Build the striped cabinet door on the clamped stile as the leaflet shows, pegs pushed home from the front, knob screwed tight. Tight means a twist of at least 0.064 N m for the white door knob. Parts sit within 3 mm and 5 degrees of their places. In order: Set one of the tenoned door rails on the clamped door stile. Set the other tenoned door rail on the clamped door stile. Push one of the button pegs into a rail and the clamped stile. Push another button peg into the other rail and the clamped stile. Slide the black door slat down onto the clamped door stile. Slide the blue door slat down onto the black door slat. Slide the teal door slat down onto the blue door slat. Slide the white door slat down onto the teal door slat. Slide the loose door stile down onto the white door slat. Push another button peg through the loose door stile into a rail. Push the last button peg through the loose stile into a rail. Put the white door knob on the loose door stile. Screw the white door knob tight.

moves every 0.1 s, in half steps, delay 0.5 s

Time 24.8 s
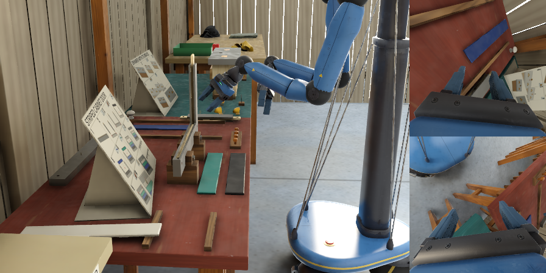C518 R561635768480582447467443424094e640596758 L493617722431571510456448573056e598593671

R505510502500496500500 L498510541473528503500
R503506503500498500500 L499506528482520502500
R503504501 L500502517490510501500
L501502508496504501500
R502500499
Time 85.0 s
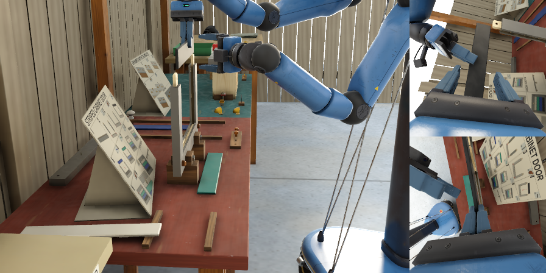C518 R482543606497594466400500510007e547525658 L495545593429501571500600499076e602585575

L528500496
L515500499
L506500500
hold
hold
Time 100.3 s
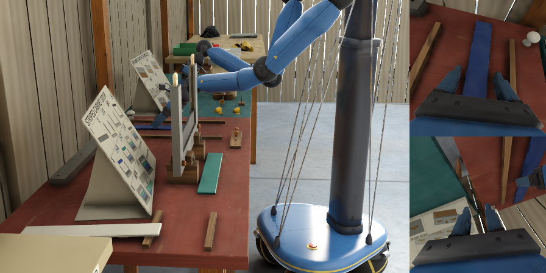C518 R462613766447585497480484403034e567594759 L441636718429571505507500600073e551572680

L500498500500500500460
hold
L500500500500500500460
L500500500500500500460
L500500500500500500490
L500500500500500500490
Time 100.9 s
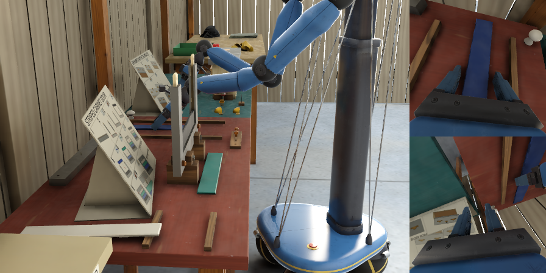C518 R462613766447585497480484403034e567594759 L441637718429571505507500600073e550572680

L500498500500500500490
L502492499
L502480499
L504462501
L506446500
L508440499
L506442500
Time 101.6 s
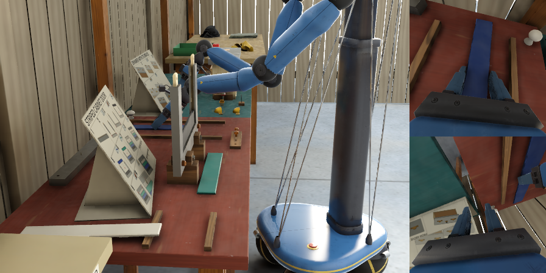C518 R462613766447585497480484403034e567594759 L441637718429571505507500600052e550572680

L504458501
L502474499
L502488499
hold
hold
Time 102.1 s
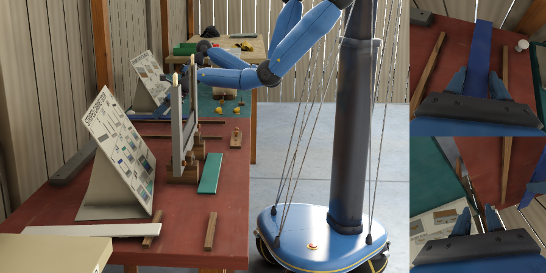C518 R463613766447585497480484403034e567594759 L443624718430571505507500600052e554576678

hold
hold
hold
L497500499
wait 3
R500496494497502499500 L502494493504496499500
R501492485495502498500 L501490485508490497500
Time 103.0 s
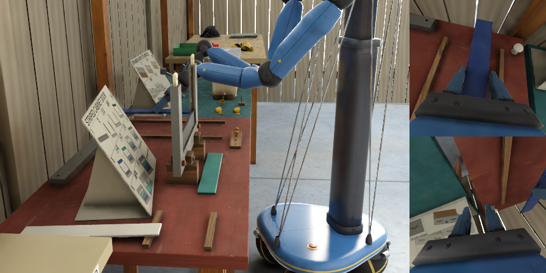C518 R462613766447585497480484403034e567594759 L443619718429571505507500600052e555577678

R500488470492504496500 L499482475513484495500
R497482456489508493503 L499472462521476493500
R498474441486510490500 L503462448529468487500
R499468426481510490500 L506452439534460483500
R501464415479514488500 L509440431540454481500
R501458408478516487500 L515432429544450480500
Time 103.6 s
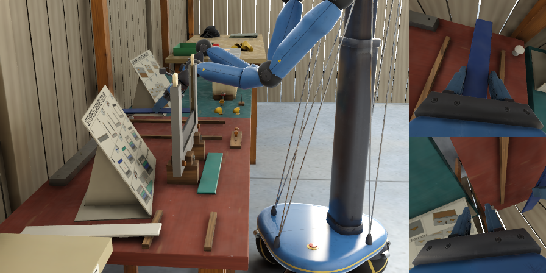C518 R462613765447585496479483404034e566594759 L443618716430571504504498600052e555577677

R500456406478516487500 L519428429545448477500
R501458408478514487500 L521426429547448477500
R501458408478514487500 L519428427547448477500
R500458406478516487500 L518430426546448475500
R500456406478516487500 L517432424546450475500
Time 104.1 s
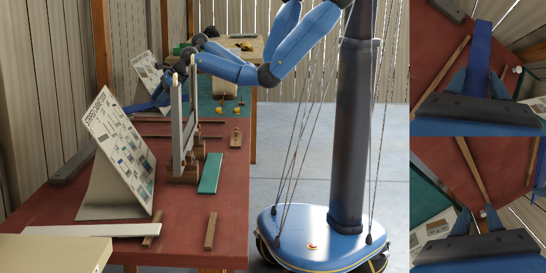C518 R462605747454588488467471410037e559592756 L444607701439579504470471591052e553577671

R502456406478516487500 L514436421548450474500
R504456405480516486500 L513442419550452474500
R506454404480516486500 L515446416553456475500
R507454406480516486500 L517452417554458479500
R507452406480516486500 L522458420556458480500
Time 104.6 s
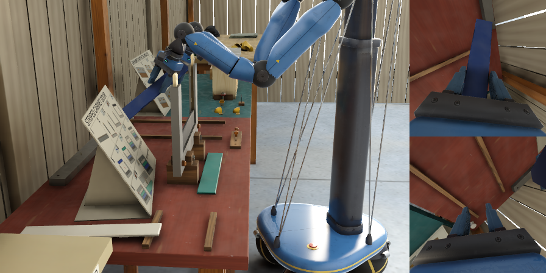C518 R461594721462589476450459424037e548587749 L449588682453587514425452546052e546574661

R507452406481516483500 L526464425559460481500
R507452408481516483500 L531468425559462481500
R507450408483518483500 L535472426559462481500
R507448408483518483500 L541472424559460481500
R509446407483516483500 L542474417557460482500
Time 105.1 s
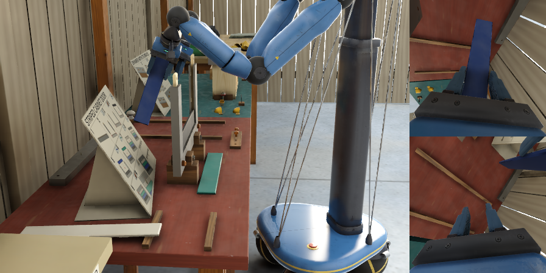C518 R462582695469588465433453442037e538580738 L453573659463585538407465487052e540568644

R513444406485518482500 L544474408557460482500
R517442405484518480500 L543472400555460480500
R519444406484518480500 L544470393554460479500
R521444405484518480500 L547468388554462479500
R525444404486518478500 L551468393555466476500
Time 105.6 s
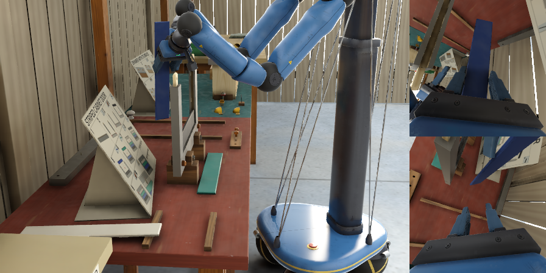C518 R463568669477586455418457462037e530570726 L461564638457562565418504443052e548571626

R530446406486518478500 L552468409557470475500
R533450408486518479500 L555470429560476472500
R534452411486516479500 L557472458561484470500
R534454418486516479500 L558474484561492470500
R532460429488514483500 L553478505556498472500
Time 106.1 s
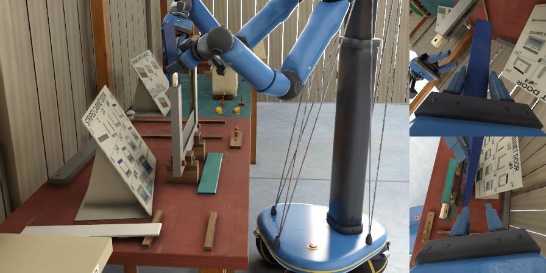C518 R467553643484582446406470482037e526556712 L473556609440536572449552432052e561575613

R528466441489512487500 L542482517548504474500
R521474457492510488500 L524486519538506480500
R516482469495506491500 L502490518527504486500
R508488482496504495500 L475492513517504489500
R505494490 L455496510509502495500
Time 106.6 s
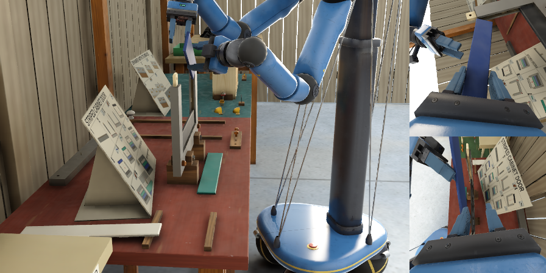C518 R476540617491578438401490501037e527542699 L488548593433513573482593467052e571577606

L450498507
L457500505
R501506502504500499500 L475498501500500500500
R501516502512500498500 L489498500
R503530501521500499500
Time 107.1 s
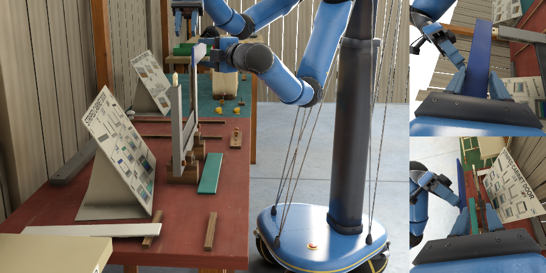C518 R481533606493574433400500510037e529535694 L492545597437501577499600498052e573579609

R501536502525500499500 L500500500
R501532504523500498500
R501520504515500499463
R501510502506500500500
L501498502
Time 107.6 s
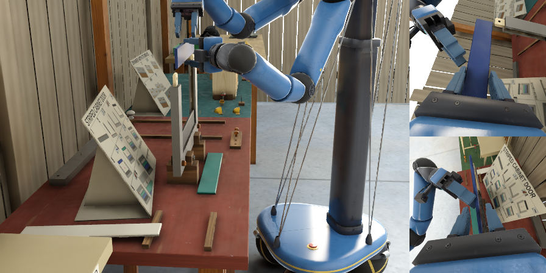C518 R481535605494577436400501510037e529534693 L483545598437500578500600500052e568576608

hold
hold
hold
hold
hold
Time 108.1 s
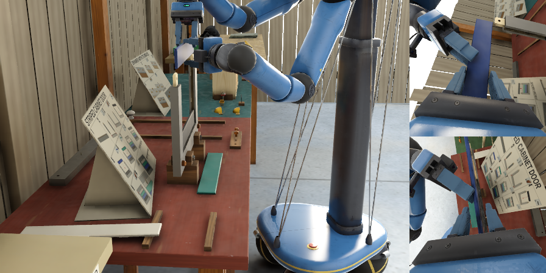C518 R481542606495586449400500510037e530528690 L482545598437500577500600500052e568576608

hold
hold
L500498500500500500524
hold
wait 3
L503500501
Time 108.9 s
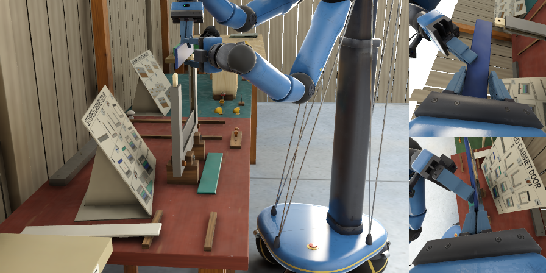C518 R481542606495586449400500510007e530528690 L482545598437500577500600499052e568576608

L506500498
L511500494
L519498489
L530498483
L540498481
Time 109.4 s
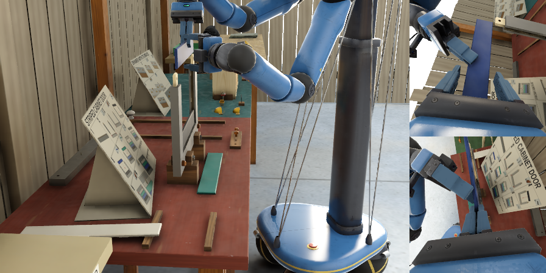C518 R481542606495586450400500510007e530528690 L482545598437500577500600500076e568576608

L545500484
L553500487
L565500492
L574498493
L580498493
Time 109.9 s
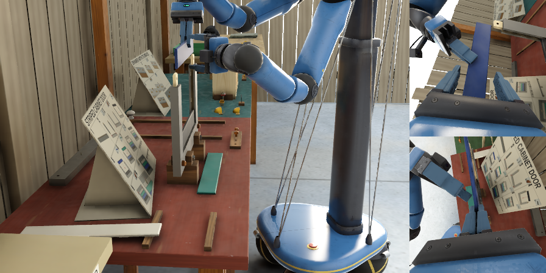C518 R481542606495586449400500510007e530528690 L488545594437500577500600500076e570576607

L576498492
L563500492
L545500495
L529500498
L515498499
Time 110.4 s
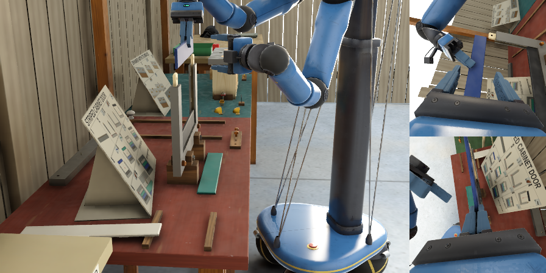C518 R481542606495586449400500510007e530528690 L505545591436501577500600499076e578580607

hold
hold
hold
R500502500
R497506499503500501500 L503500501
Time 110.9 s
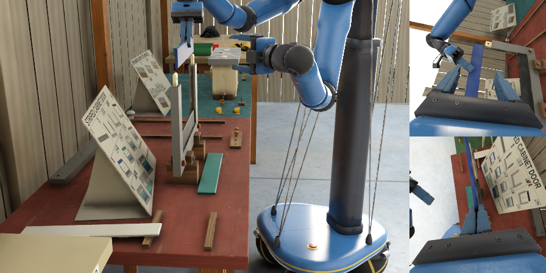C518 R481542606495586449400500510007e530528690 L518545589436500577500600500076e585583607

R497512497
R499518496503500501500
R500526500
R500528500502500499500
R500526500502500499500
R500522500502500499500
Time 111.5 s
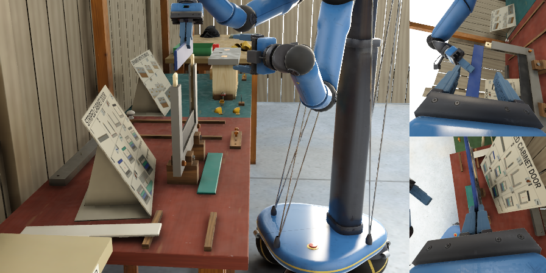C518 R481543605495587450400500510007e530528690 L518545589437500577500600500076e585583607

R500518500
R500512500 L500498500
R500510500
R502508499
R502508499
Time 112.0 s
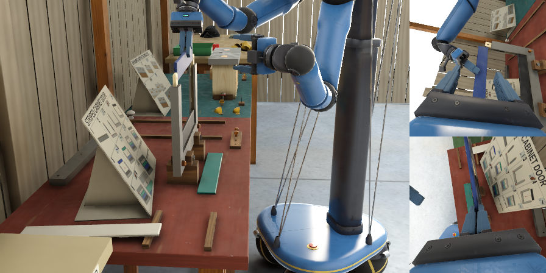C518 R481550605495588452400500510007e531530690 L518545589437500577500600500076e585583607

R500508500498500501500
R499510503496500501500
R499514504496500501500
R501522504496500499500
R501528502
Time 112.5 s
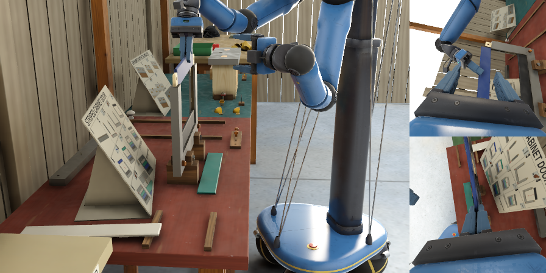C518 R481554605495588453400500510007e531531690 L518545589437500577500600500076e585583607

R500544500
R502556499
R502566499
R500570500
R500572500
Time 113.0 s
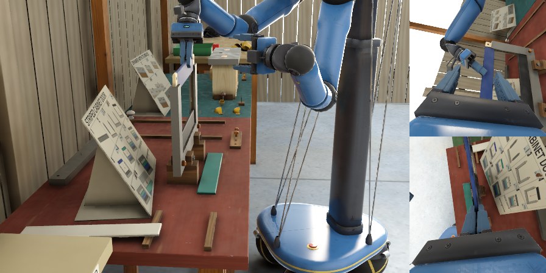C518 R481559605495586450400500510007e532536692 L518545589437500577500600500076e585583607

R501568502
R503560501
R500548500
R500536500
R500524500
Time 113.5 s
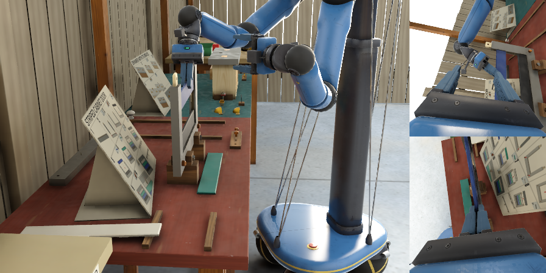C518 R481576605495586450400500510007e533543694 L518545589437500577500600500076e585583607

R500514500
R500508500
R501504502
hold
hold
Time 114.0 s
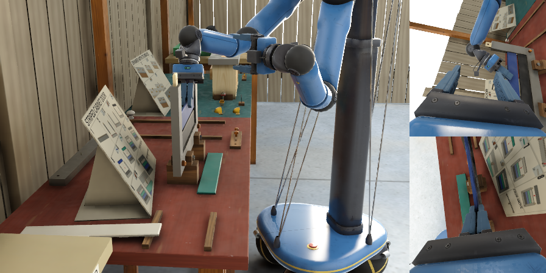C518 R481590605495586450400500510007e535548695 L518545589437500577500600500076e585583607

R500502500500500500527
hold
hold
hold
hold
hold
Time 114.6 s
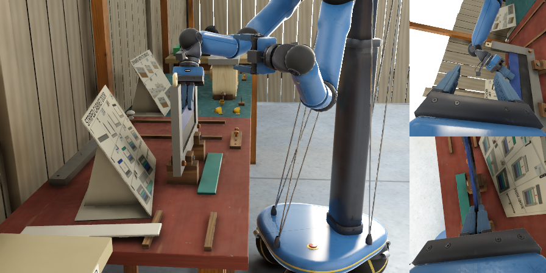C518 R481591605495586449400499509007e535548696 L518545589437500577500600500076e585583607

hold
hold
R501500502
hold
R501492502
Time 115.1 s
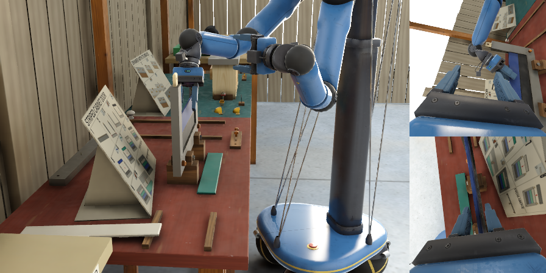C518 R481592605495586449400499509034e535548696 L518545589437500577500600500076e585583607

R501480504
R501466508
R498452511 L500502500498500501500
R490446514501498502500 L494508502492498503500
R477450519504496505500 L491516505487498507500
R460460525505494509500 L484528508478498510500
R444468533506494511500 L477540508467496514497
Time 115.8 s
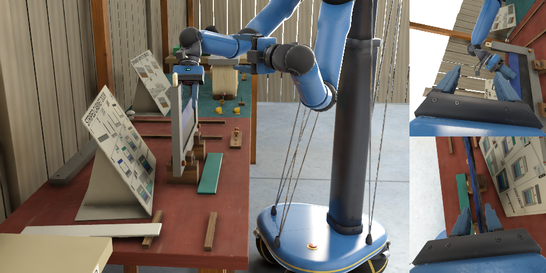C518 R481590605495586449400499509034e535549696 L518545589437500577500600500076e585583607

R433478551509490514500 L472554510454496519500
R429484568512486515500 L467564510445498520500
R436498589514482516500 L465572510437502518500
R447512606517478517500 L465576510432506518500
R461528616517478517500 L469576509431510516500
